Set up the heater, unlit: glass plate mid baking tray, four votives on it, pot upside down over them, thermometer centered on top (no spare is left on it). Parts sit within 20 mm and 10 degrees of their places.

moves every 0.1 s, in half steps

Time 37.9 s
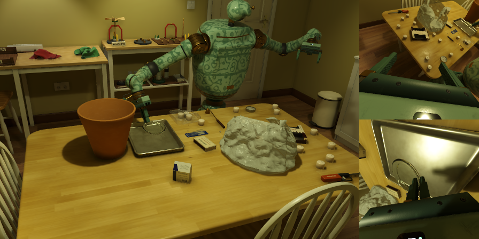C526 R463686627534587463441550563007e460639718 L701621739466557426409500542110e693627835

R481552487500508500500
R497540494500504500500
R502524500
hold
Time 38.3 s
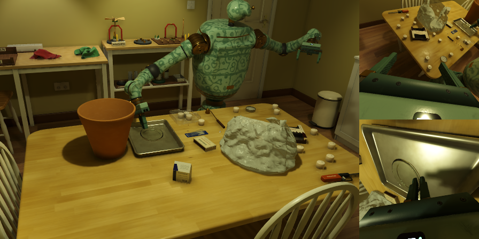C526 R462693626533587463443550565007e463642716 L701621739466558426409500542110e693627835

hold
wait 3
R500504500
R500508500
R500510500
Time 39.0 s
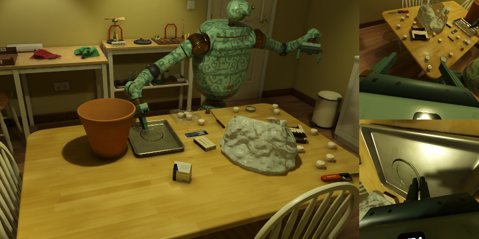C526 R462694625533587463443550565007e463642716 L701621739466558426409500542110e693627835

R498510502
R498510502
R500508500
R500510500
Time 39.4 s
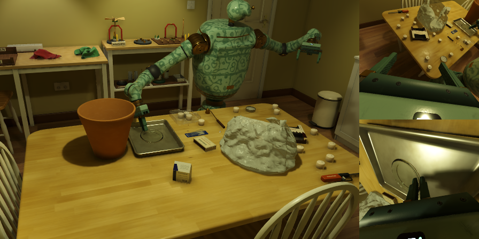C526 R462696626533586462443550565007e463643716 L701621739466558426409500542110e693627835

R500510500500500500500
R500510500
R500510502
R500510502
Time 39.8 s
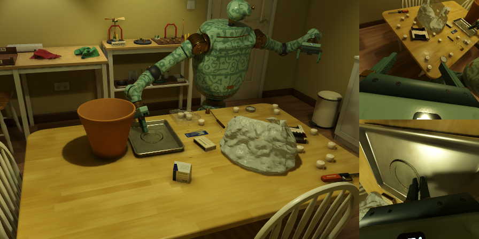C526 R462698626534586462443551565007e464644715 L701621739466558426409500542110e693627835

R500510500500500502510
R500500500500500500500
hold
hold
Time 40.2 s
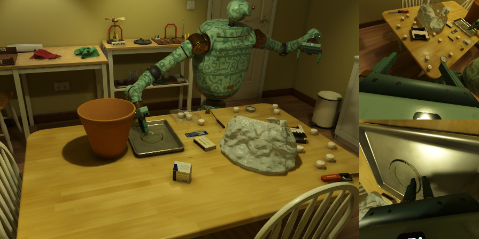C526 R462698625534586462443551565016e464644715 L701622739466558426409500542110e693627835

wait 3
R496498503
R492482510
R489460516502498502540
R504436520500492502540
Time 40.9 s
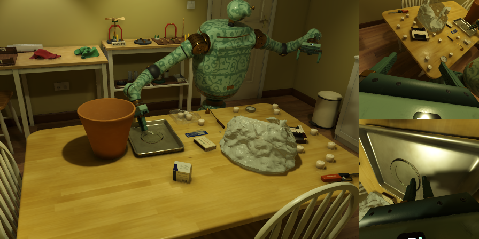C526 R461695627533586463443550565019e462642717 L701621739466558426409500542110e693627835

R528426519498484500540
R564448527494470501513
R596478535492458501500
R612496542492450500500e505514526
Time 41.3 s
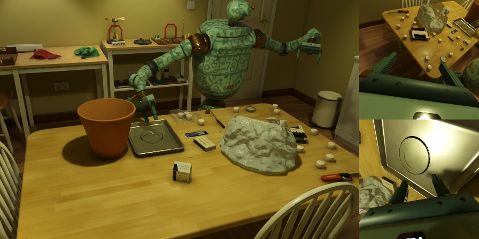C526 R473684633539586467430551550063e460639723 L701621739466558426409500542110e693627835

R612498544492450500500
R612498542490450500500
R614500544490448500500
R612500544492448500500
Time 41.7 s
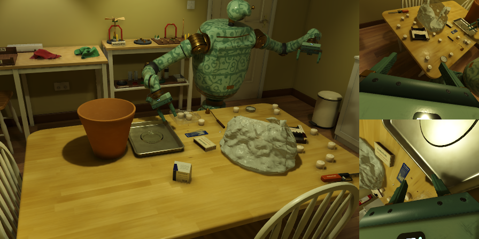C526 R497684642549584477417553518063e460641726 L701621739466558426409500542110e693627835

R612498544492448500500
R612498544492448500500e505504481
R612498544489450498500
R610498544489450498500
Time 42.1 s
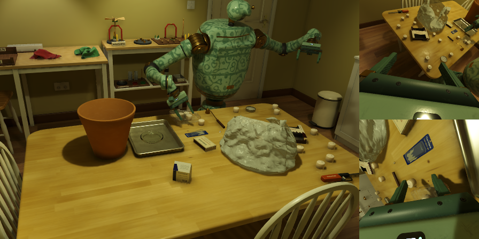C526 R520683651555583491417553484063e461641722 L701621739466558426409500542110e693627835

R610498546492450500500
R610498544489450498500
R610498543489450496500
R610498543488452492500e527510438
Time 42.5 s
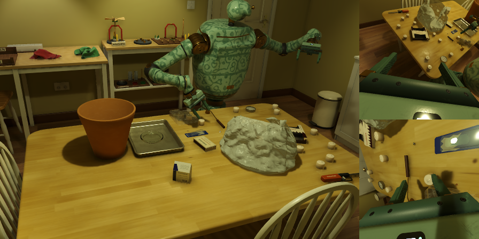C526 R540683660556583503427552455063e463640711 L701621739466558426409500542110e693627835

R608496543486454490500e538522442
R610496543486454488500e547530444
R610496543485454486500e557536447
R612496542485454483500e567546455
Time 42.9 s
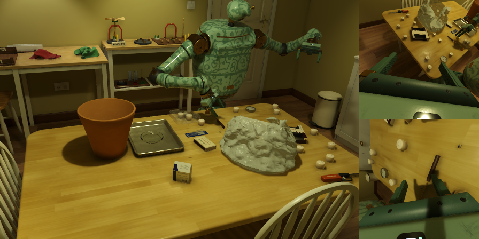C526 R566683670558579517454550427063e473646699 L701621739466558426409500542110e693627835

R612496542484456481500
R612496542483458477500
R612494542485458474500
R610494544485458474500
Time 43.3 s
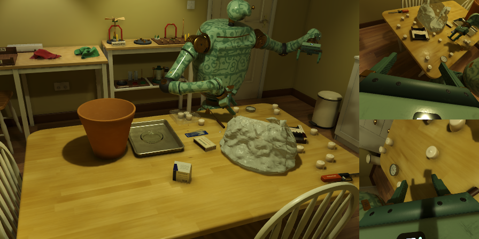C526 R586682678563573526482546413063e489655691 L701621739466558426409500542110e693627835

R612494542483458475500e594540478
R612496542483458475500e598534482
R612496544485458474500e600524481
R610494544485458474500e603516483
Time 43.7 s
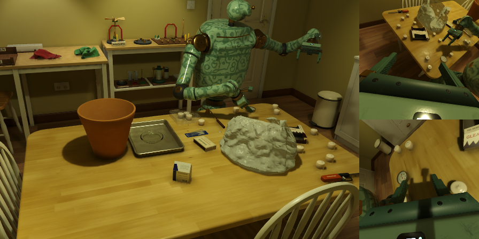C526 R613681688565564540522534409063e509662687 L701621739466558426409500542110e693627835

R608496543483458475500e605510484
R608496543483458475500e608502488
R610496544483458475500e610494492
R608496543483460475500e613486495
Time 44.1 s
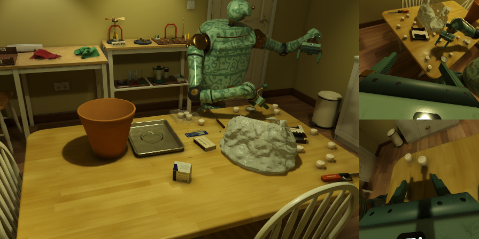C526 R632681696563559551551520416063e532663684 L701621739466558426409500542110e693627835

R603500542485462476500e610480502
R587514539488468480500e594482511
R565530535489478486500e570490517
R539536523
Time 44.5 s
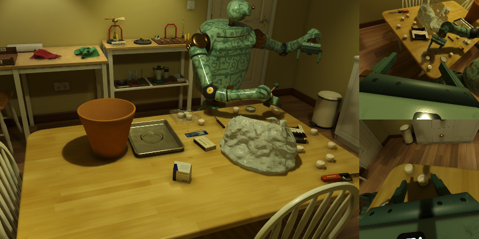C526 R652683705557554562572503431063e551660686 L701622739466558426409500542110e693627835

R521532514
R507520507
R502508502500500500500
R500500500
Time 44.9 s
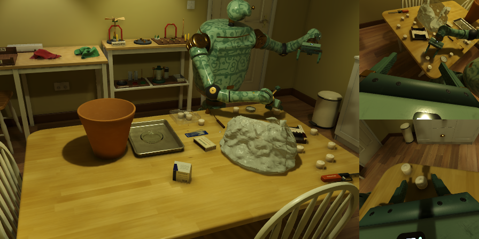C526 R656688708556554562574501432063e554660688 L701621739466558426409500542110e693627835

hold
R500502502
R505514505
R510524510
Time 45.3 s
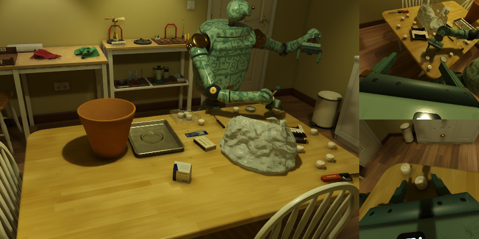C526 R657689708556554562574501433063e555660688 L701621739466558426409500542110e693627835

R510526512
R508522509
R505516505
R503512504
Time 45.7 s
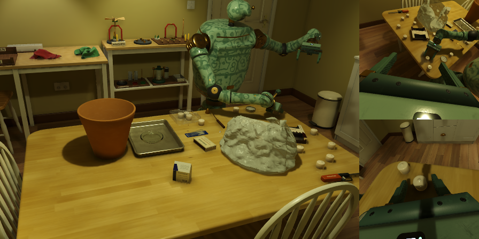C526 R659694710556554562574501433063e557661691 L701621739466558426409500542110e693627835

R500506502
hold
hold
R500500500500500500460
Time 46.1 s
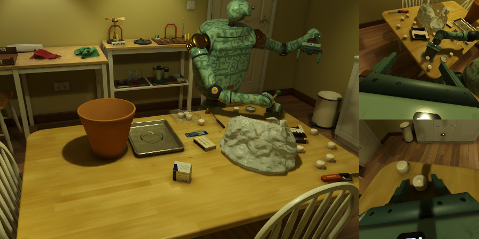C526 R659695710556554562574501433063e557661691 L701621739466558426409500542110e693627835

R500500500500500500460
R500498500500500500460
R498498500500500500490
R498488500500500500490
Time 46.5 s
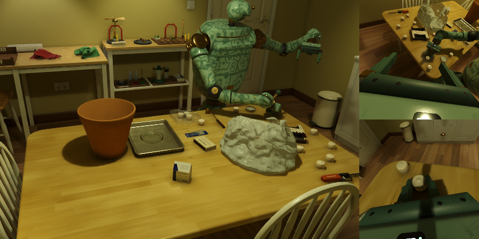C526 R659695710556554562574501433035e557661691 L701622739466558426409500542110e693627835

R498472500500500500490
R500454500
R500442500
R500444500
